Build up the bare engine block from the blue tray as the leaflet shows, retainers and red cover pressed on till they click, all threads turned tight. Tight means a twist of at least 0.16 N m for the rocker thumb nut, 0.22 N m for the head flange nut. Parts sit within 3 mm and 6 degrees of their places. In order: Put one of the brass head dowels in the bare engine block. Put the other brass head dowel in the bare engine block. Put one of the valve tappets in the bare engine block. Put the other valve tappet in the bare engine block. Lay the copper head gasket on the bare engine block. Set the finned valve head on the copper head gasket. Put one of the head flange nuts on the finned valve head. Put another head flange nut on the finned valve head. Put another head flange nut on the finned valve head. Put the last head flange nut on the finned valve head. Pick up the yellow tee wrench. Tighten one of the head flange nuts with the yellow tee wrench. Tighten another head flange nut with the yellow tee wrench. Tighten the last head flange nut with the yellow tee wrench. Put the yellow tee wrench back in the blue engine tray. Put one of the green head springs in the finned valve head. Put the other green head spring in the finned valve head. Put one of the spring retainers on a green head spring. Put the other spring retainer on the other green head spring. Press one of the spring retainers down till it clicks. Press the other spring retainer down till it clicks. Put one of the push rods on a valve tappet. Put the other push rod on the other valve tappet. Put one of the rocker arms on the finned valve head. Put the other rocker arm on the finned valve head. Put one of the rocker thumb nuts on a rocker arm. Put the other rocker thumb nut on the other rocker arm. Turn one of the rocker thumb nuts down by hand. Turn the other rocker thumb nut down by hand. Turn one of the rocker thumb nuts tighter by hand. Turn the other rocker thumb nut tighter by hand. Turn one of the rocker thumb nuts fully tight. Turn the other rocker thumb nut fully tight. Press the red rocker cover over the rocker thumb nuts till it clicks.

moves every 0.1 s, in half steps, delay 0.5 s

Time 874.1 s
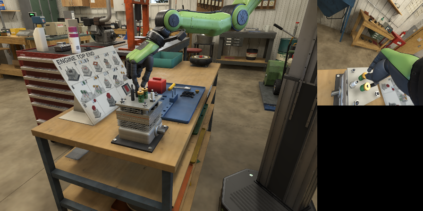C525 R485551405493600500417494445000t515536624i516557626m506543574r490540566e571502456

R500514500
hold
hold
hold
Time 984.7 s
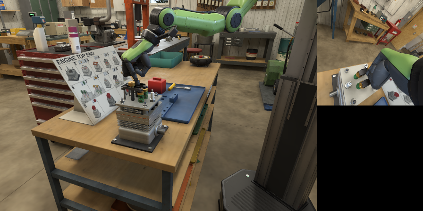C525 R482550408500600500408500460000t521543580i518542623m506543575r490540566e566503457

R479498498i498510503
R484498490500498500500i499509503
R508496485500494500500i500502501
R533496485500492500500i501496499
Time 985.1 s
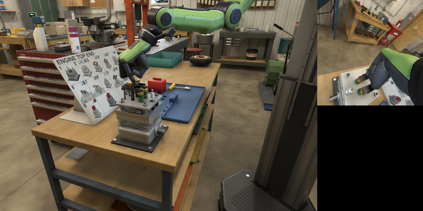C525 R479550404500600500409500459000t521544580i518543623m506543575r490540566e563499454

R546498506500498500500i501494498
R543498528500504500500
R520502544500508500500
R498504540500510500500i500499500
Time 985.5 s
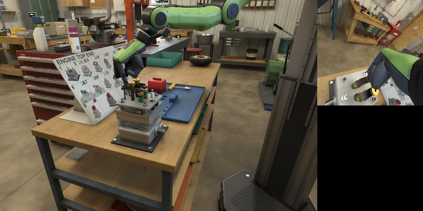C525 R476550403500600500409500458000t521544580i516554626m506543575r490540566e560495452

R483506520i500498500
R480504496i500499500
R487500485500498500500
R494498481
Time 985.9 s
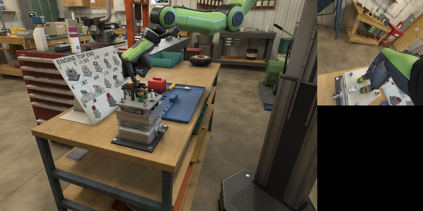C525 R484549405500600500410500457000t521544580i517548624m506543575r490540566e567504455

R492498482500496500500
R488500483500496500500i499506502
R482500485i499507503
R480498490i498511504
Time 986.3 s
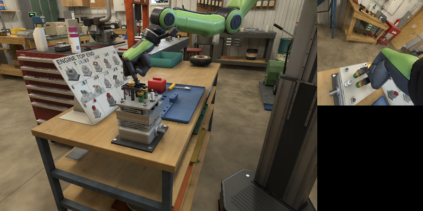C525 R482550410500600500408500461000t521544580i518543623m506543575r490540566e566504458

R477498501i498512504
R479500507501502502500
R479500498500500500500i498510503
R486500488500496500500
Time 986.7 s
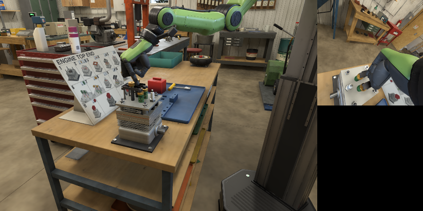C525 R481550406501600500409501459000t521543580i518541622m506543575r490540566e565502455

R509496482500494500500i499503501
R533496485500494500500i500497499
R544496507i501495499
R541498529500502500500
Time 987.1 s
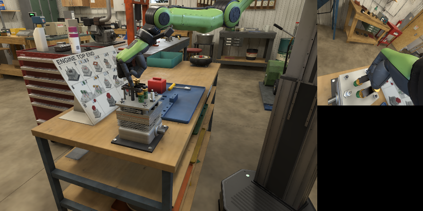C525 R478550404500600500409500459000t521544580i517548625m506543575r490540566e562498454

R520502542500508500500
R498504540500510500500
R483506520500508500500i500501500
R480504498
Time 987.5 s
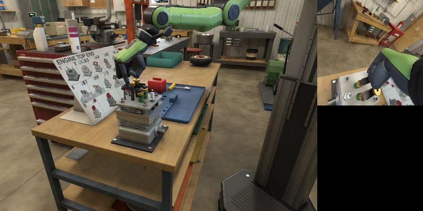C525 R480549402500600500410500456000t521544580i517551626m506543575r490540566e565501453

R487500485500498500500
R495498483500496500500i499502501
R493498479500496500500
R488500481500496500500
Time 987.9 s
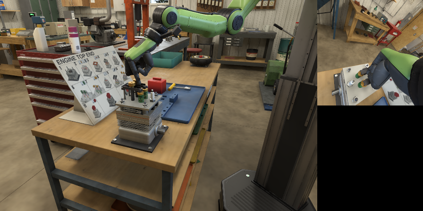C525 R484549409500600500408500460000t521544580i518547624m506543575r490540566e568506458

R485502486i499507502
R481500492i498509503
R481500500500502500500i498513505
R478498505i497515506
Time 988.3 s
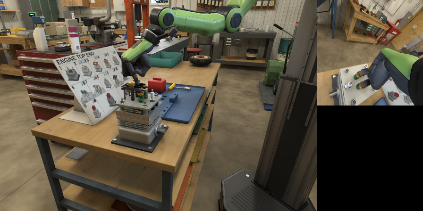C525 R482550408500600500408500460000t521543581i518543623m506543575r490540566e566503457

R478500497501500502500i497514505
R480500490501496502500i497513504
R505498484500494500500i499504501
R533494485500494500500i501496499
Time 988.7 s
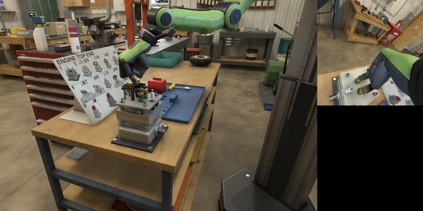C525 R479550405501600500409501458000t521544580i519539621m506543575r490540566e563499454

R548496506i501495498
R543498528500502500500i501495499
R520502542500508500500
R496506541500510500500i500498500
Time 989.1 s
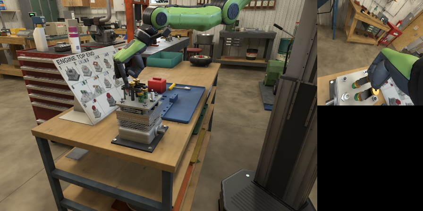C525 R476550403500600500409500458000t521544580i516554626m506543575r490540566e561496452

R484506522500508500500i500499500
R480504498
R486500483500498500500i500501500
R494498481500496500500
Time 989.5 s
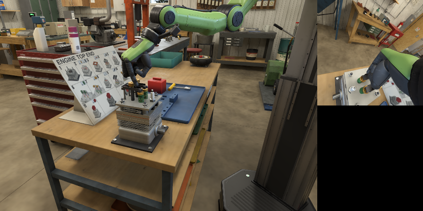C525 R484549405500600500410500457000t521544580i517549625m506543575r490540566e567503455

R494498481500496500500i499505502
R488502483500496500500i499506503
R485502486i499507503
R481500492
